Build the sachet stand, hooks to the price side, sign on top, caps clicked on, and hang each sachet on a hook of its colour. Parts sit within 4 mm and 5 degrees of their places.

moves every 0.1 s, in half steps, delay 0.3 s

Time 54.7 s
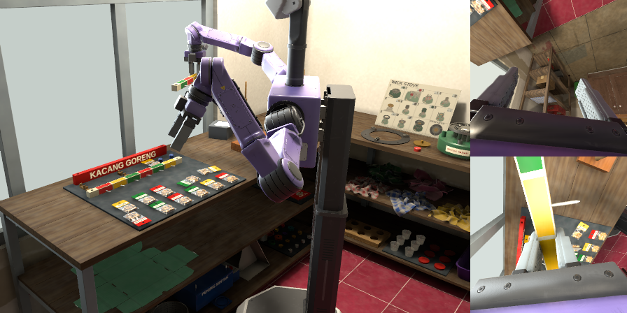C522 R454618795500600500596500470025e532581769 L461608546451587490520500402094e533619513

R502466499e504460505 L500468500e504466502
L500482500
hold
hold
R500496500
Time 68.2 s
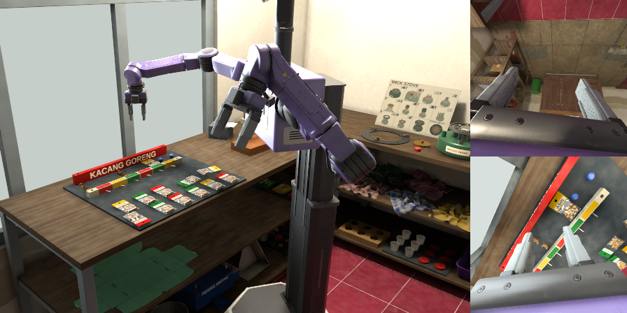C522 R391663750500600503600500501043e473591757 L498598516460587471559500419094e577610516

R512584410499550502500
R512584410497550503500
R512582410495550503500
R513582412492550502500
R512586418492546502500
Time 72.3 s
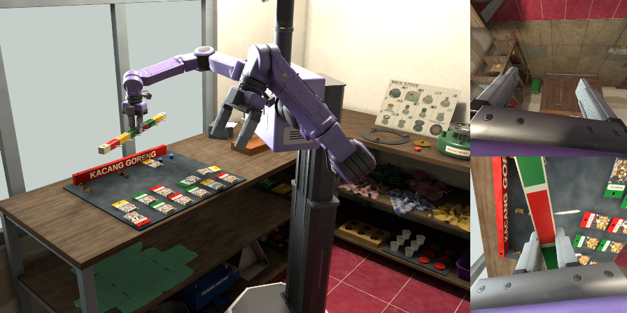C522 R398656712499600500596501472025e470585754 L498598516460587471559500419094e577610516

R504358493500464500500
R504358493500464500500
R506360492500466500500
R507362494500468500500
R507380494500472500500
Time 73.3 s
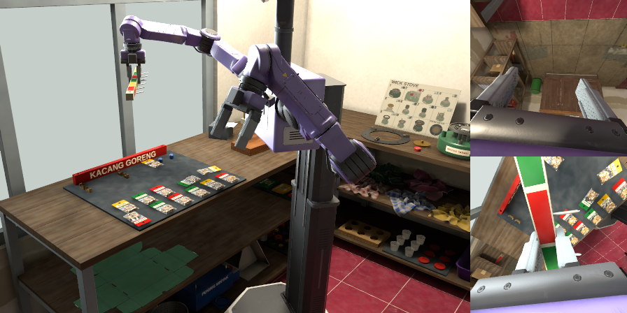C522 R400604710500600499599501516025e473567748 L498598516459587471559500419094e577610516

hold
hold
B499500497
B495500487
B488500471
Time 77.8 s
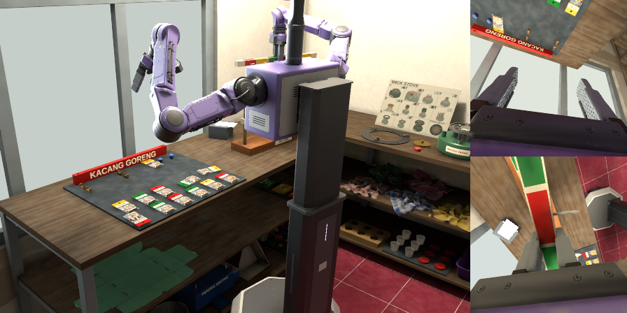C522 R555602827500600500557500418025e620567776 L420598657457587525451500413094e453610585

R507548593500480500500
R508556601500480500500
R509562595502480500500
R506562566502486500500
R505558538
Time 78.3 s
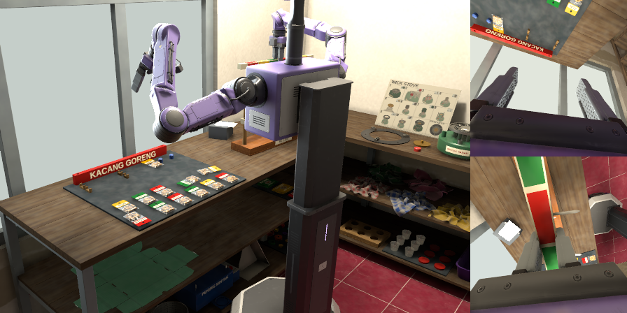C522 R556609840500600499566499425025e612569779 L420598657456587525451500413094e453610585

R501540514
hold
hold
R500500498
hold
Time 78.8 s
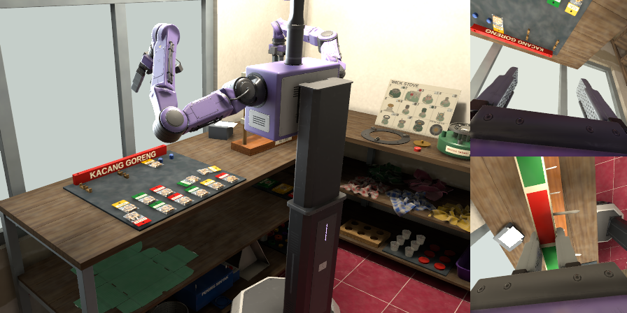C522 R557620849500600500570500429025e607573782 L420598657457587525451500413094e453610585

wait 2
R500506500
R500514500500498498500
R500522500
R500524500
R500524500
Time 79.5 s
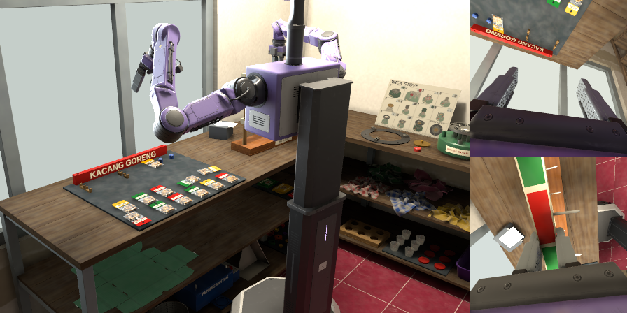C522 R557621849500600500570500429025e608574782 L420598657457587525451500413094e453610585

R500522498
R500514498
hold
hold
hold
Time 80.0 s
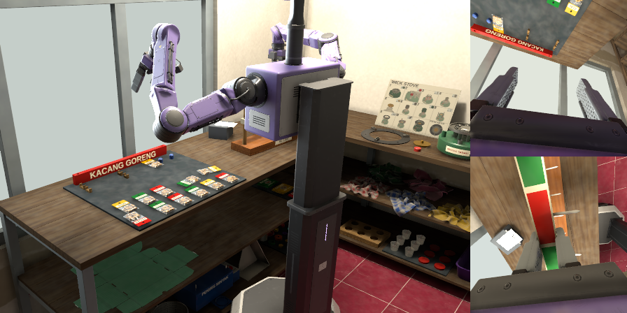C522 R557626849501600500571500429025e608576783 L420598657457587525451500413094e453610585

R500526500
R500554500
R500582498
R500592500
R500582500
R500562500
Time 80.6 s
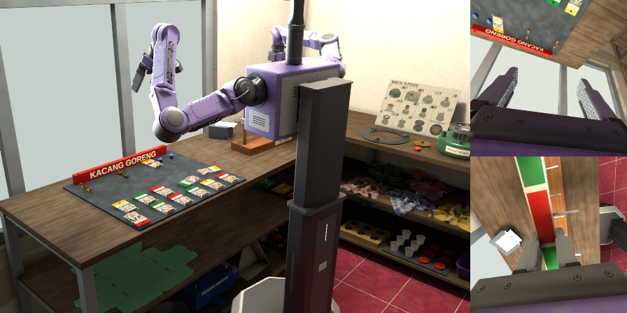C522 R557631849501600500571499429025e609578783 L420598657457587525451500413094e453610585

R500536498
hold
hold
hold
hold
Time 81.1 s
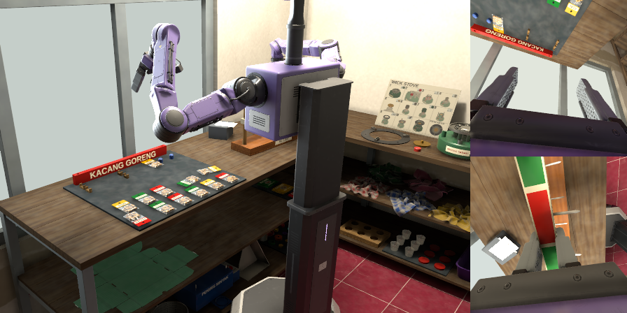C522 R557645849500600500571500429025e610583784 L420598657457587525451500413094e453610585

R500500500500500500521
hold
hold
hold
R500496500
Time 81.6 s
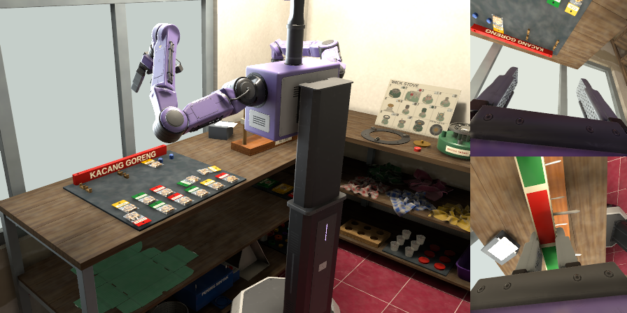C522 R557645849500600500571500429046e610583784 L420598657457587525451500413094e453610585

R500476500
R502452500
R506420501500506502500
R514400503499512504500
R524388504499522506500
R535386507498528510500
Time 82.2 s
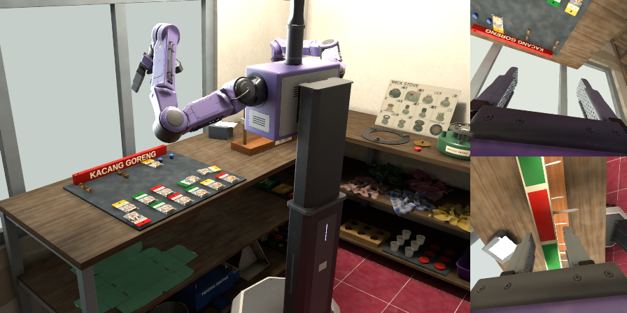C522 R557641849500600500571500429046e610581784 L420598657457587525451500413094e453610585

R543388508496534511500
R545394508496536511500
R539408507496532511500
R529428506497526507500
R518456503499516506500
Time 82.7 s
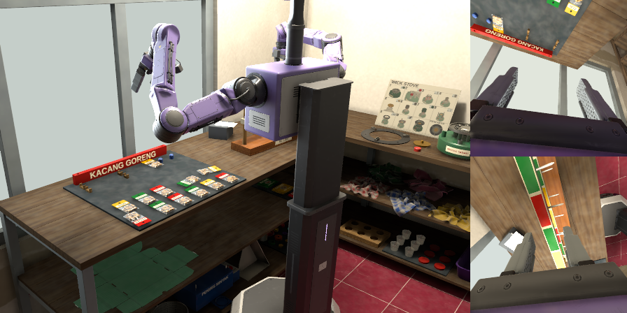C522 R563619850494600499558503418046e613574781 L420598657457587525451500413094e453610585

R510478502500508502500
hold
hold
hold
hold
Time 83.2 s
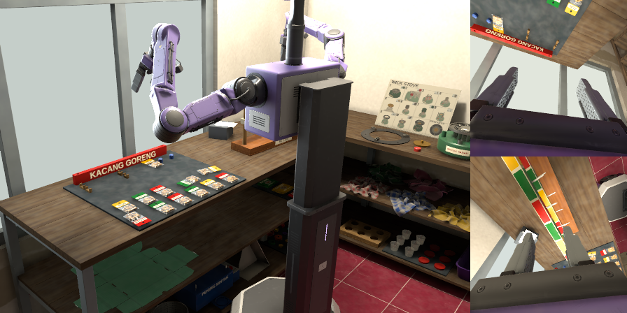C522 R568607851489599499545504411046e614571780 L420598657457587525451500413094e453610585

B499500503
B496500510
B491500522
R498498498 L501500496 B485500535
B480499547
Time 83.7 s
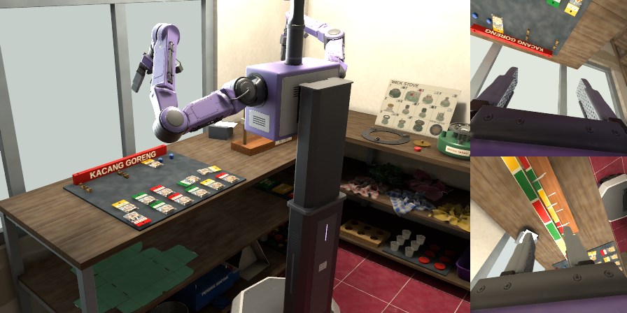C522 R566607851489599499546504411046e613571780 L420598655456587524452500412094e454610583

R497496495 L502500490 B476499557
R497498495 B473498565
B470498572
L503498499 B467498578
R500498500 B465497581
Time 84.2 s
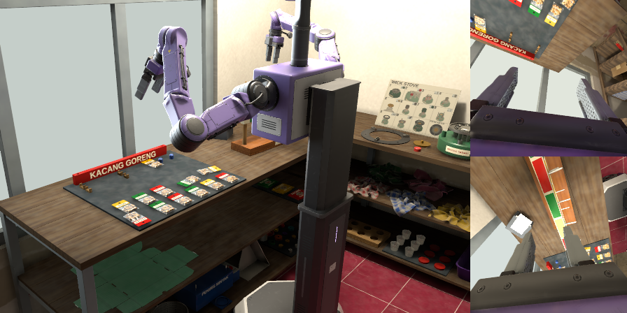C522 R538607839490599497562504422046e599571779 L432599619453587515469500405094e476611559

B464497585
B464497586
B465497583
B466497580
R500502503 B468497575
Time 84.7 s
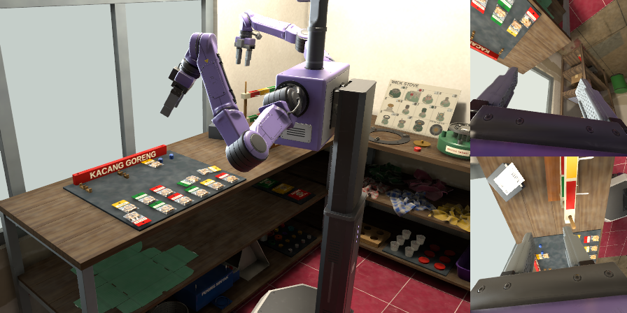C522 R504607816491599494580504441046e577571773 L459598576450587503495500400094e521611527

B471498568
B475498559
R500502503 L497500503 B478498550
R501502504 B482499541
R501502504 B487499529
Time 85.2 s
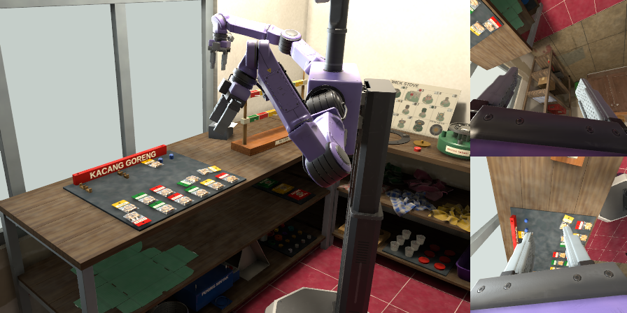C522 R478607785493599492593504463046e559571762 L496598541451587490520500402094e568611510

L498500504 B493499517
R501502504 L496500505 B499499508
B509499508
R498504504 B522500515
R494504502 B536500527
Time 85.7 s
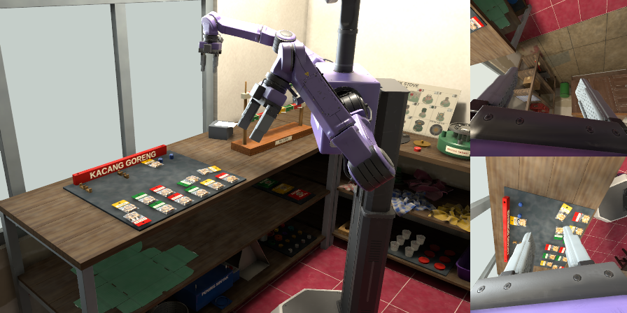C522 R471607773493599492596504472046e554571758 L511598532452587485529500404094e586611507

R488504496 B547501536
R487504494 L490506495 B557502543
B564503548
B568503549
R499500498 B569503549
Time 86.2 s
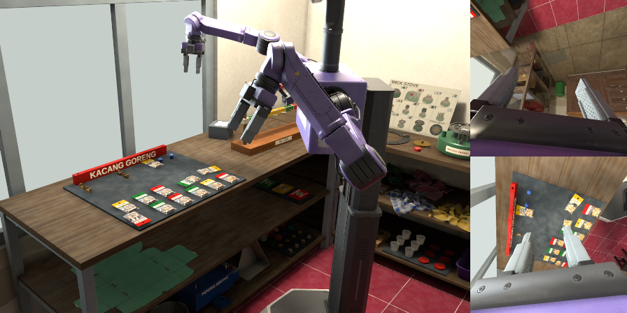C522 R442607762494599491598504480046e526571753 L502598525454587481537500407094e578610506

B568503548
B564503546
B556503540
B547502534
B536502524
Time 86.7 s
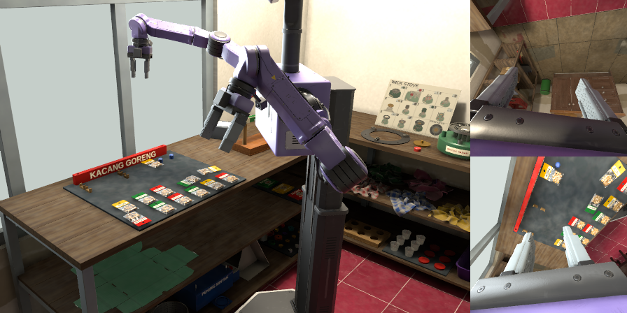C522 R390608732496599490600504496046e475571738 L487599509457587474552500414094e567611502

B523501515
R508496508 L505496505
hold
hold
hold
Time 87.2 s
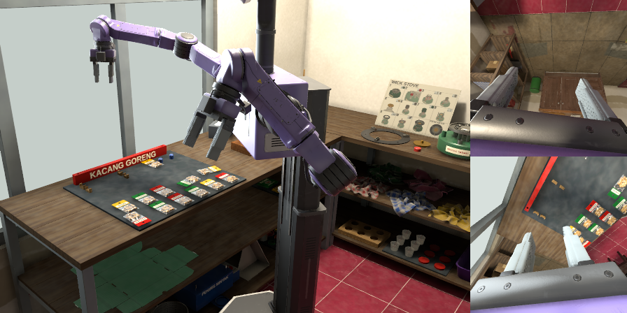C522 R366608714497599490600503504046e451571727 L482599499460587471559500419094e562610500

hold
hold
hold
hold
R503504503
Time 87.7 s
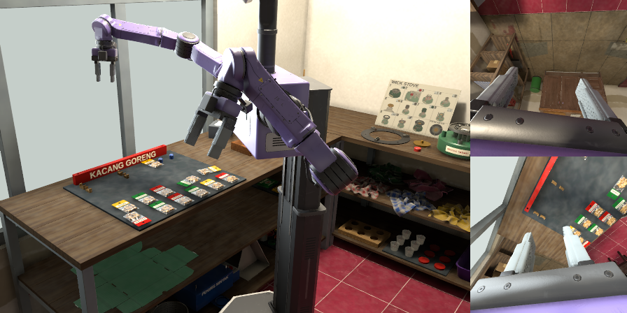C522 R368607716496599490600504504046e452571728 L482599500460587471558500419094e562610500

R500528508498504500500
R498560515494508500500
R498596523491514498500
R500622531487518499500
R501636537487522499500
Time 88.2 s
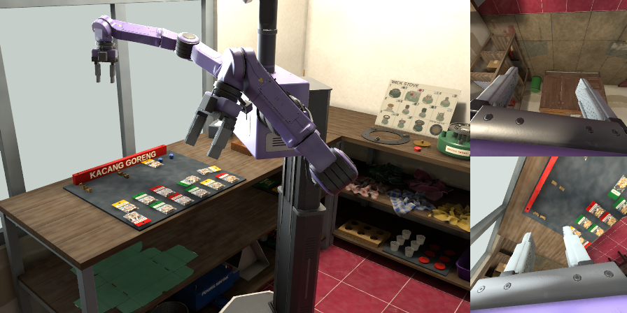C522 R368611717496599489600504502046e452572729 L482599500459587471558500419094e562610500

R504642538485526500497
R505640538485528500500
R508640539486532502500
R510640541486534502500
R511640545486538503500
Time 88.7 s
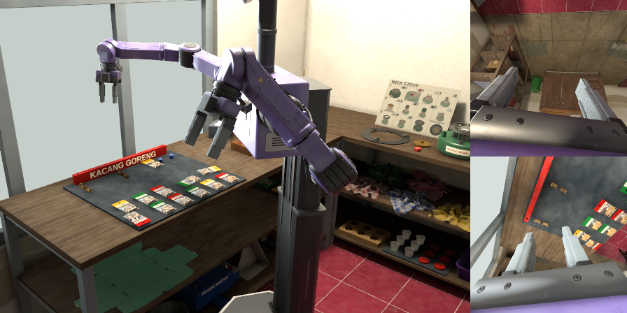C522 R368637723495598481599502487043e455584737 L482598500459587471558500419094e562610500

R514638546486540503500
R514638548486544503500
R517636551488546503500
R520634553491548504500
R520632553493546504500
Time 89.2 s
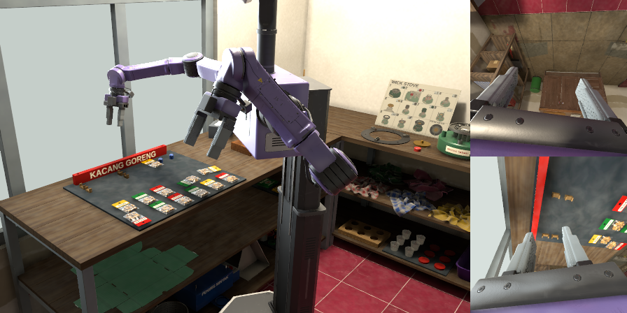C522 R370665732488596474593501462043e459595742 L482598500459587471558500419094e562610500

R518626547495540503500
R513612534497528503500
R507592519499516502500
R501562506
R500532502
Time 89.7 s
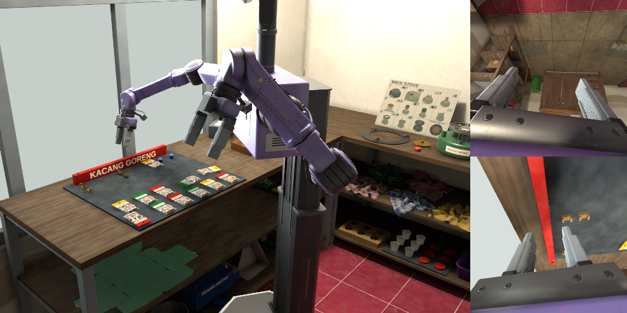C522 R374693742479594474577500436043e460603743 L482598500459587471558500419094e562610500

hold
hold
hold
R498518500
R496534499
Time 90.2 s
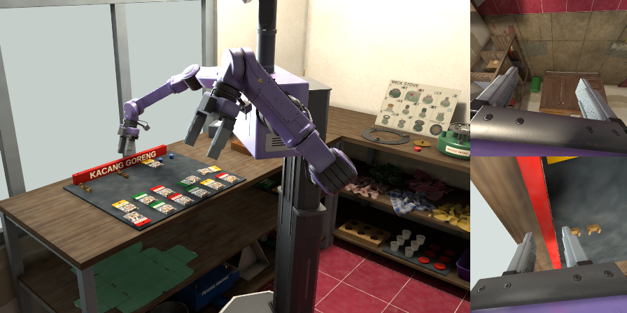C522 R374698742478594474576500435043e459607741 L482599500459587471558500419094e562610500

R498550499
R498550499
R500536500
hold
hold
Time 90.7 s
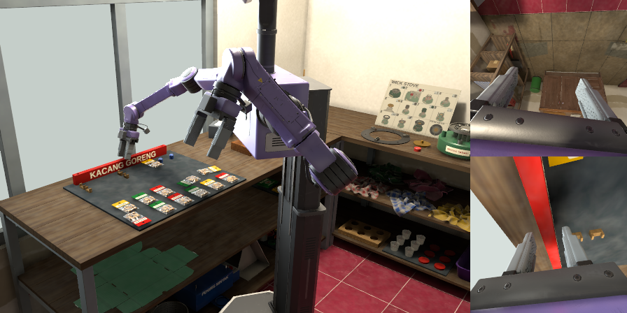C522 R374705742478594474576500435043e456611738 L482598500459587471558500419094e562610500

R500500500500500500460
R500500500500500500460
R500500500500500500475
hold
R500496500
